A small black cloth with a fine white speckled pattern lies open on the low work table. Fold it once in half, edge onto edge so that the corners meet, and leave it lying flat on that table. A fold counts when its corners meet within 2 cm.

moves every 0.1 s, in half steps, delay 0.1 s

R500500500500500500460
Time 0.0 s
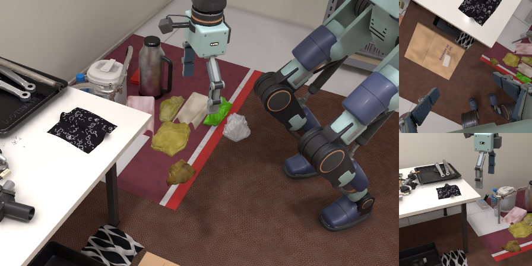C540 R510652466500600499463501593138e550505483

R483504506500504500460
R455510515500510503460
R423520526502518504460
R398526536500524506460
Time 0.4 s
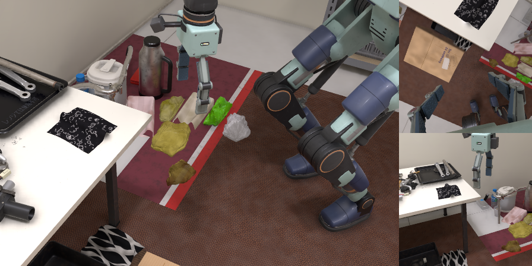C540 R504654468499600500468500595113e548507484

R387530539499528507460
R382532540500532508460
R384536539502534510462
R385538540500538511500
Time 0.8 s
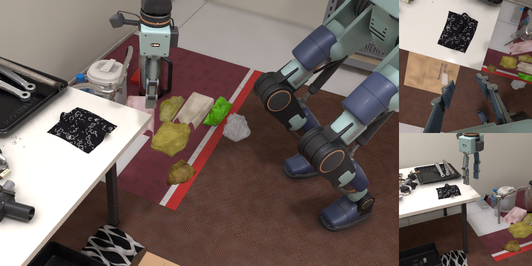C540 R479661477495600501491499600055e539521488

R387544539500544514500
R389552539502552516500
R410552528502554516500
R438548519502552516500
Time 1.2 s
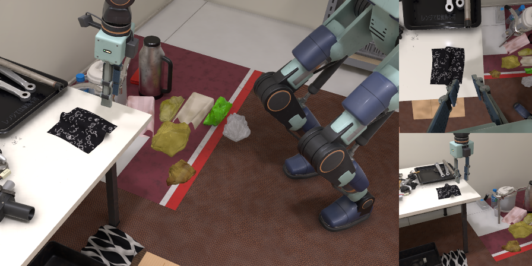C540 R455671486488599506526498596039e532543490

R466536509500540514500
R486524503499526510500
R494510500500514506500
R499504499
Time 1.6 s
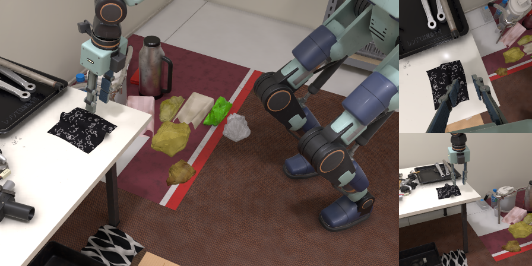C540 R449678488483598510551500586039e532559491

hold
hold
hold
R501502499
R503508500
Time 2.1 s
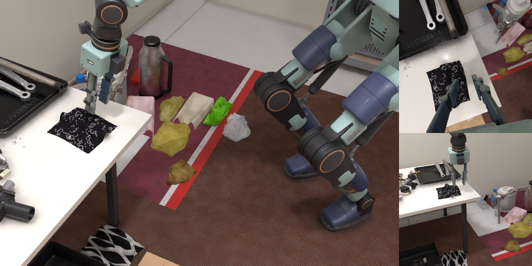C540 R449678488482598511552500586039e533559490

R501512501499500499500
R501512501
R503510503500502497500
R501510501
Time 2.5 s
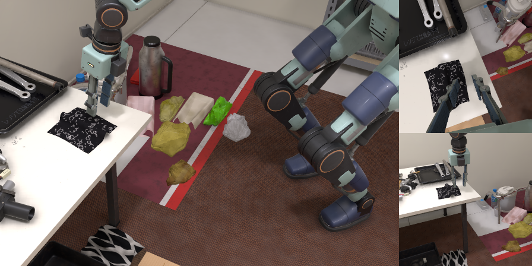C540 R449681488483598510552500586039e533561491

R501512501499500499500
R501512501
R501510501499500499500
R500510500
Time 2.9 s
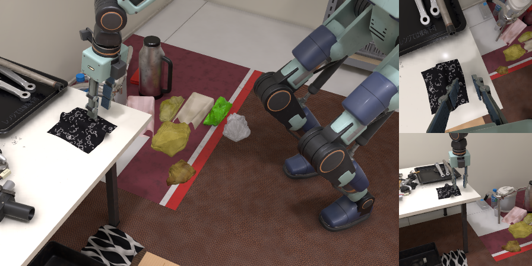C540 R450683488485598509552500585039e532564492

R500512500
R500512500
R500512500
R501500501
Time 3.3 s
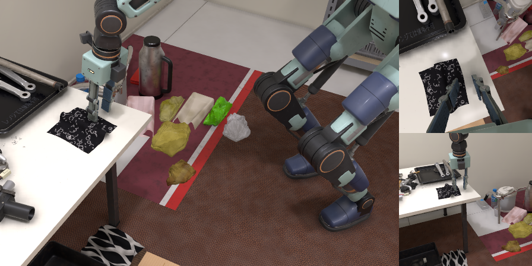C540 R450685488485598509552500585039e532567493

hold
hold
hold
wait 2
R499504499
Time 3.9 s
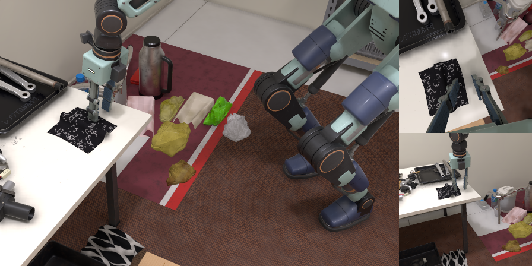C540 R450685489485598509552500585039e532567493

R499506499500500500487
R500506500
R501508501
hold
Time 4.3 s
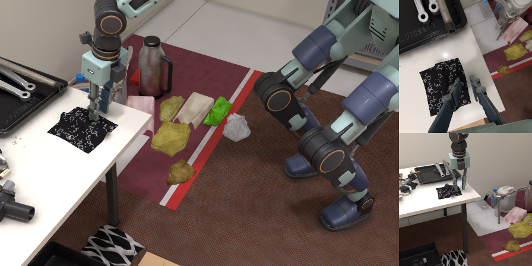C540 R449685488485598509552501585026e532567494

R503506503501500499487
R503508503
R503508503500500500479
R503508503
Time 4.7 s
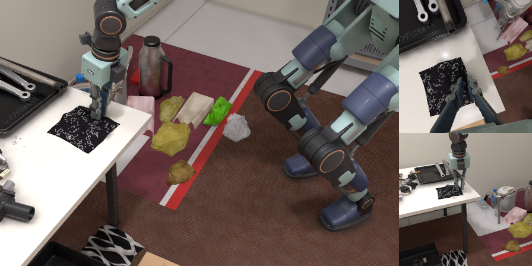C540 R449686488485598509552500585011e533568494

hold
R501500501
R501492501
R499478499499500501500
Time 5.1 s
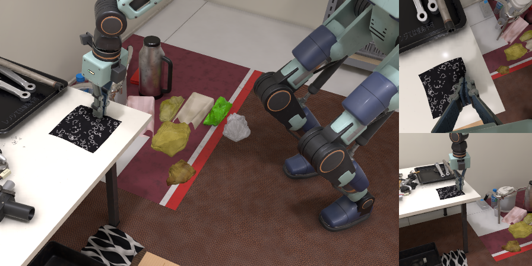C540 R450686488485598509552500585001e532568494

R494466492497500503500
R489460479493500504500
R485462472490500507500
R487472476490500507500
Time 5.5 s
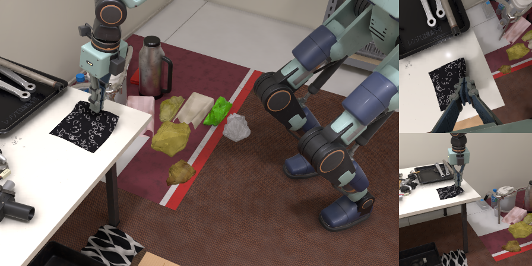C540 R448678485482598505552505585001e532560492

R491486486493500504500
R496494493
hold
hold
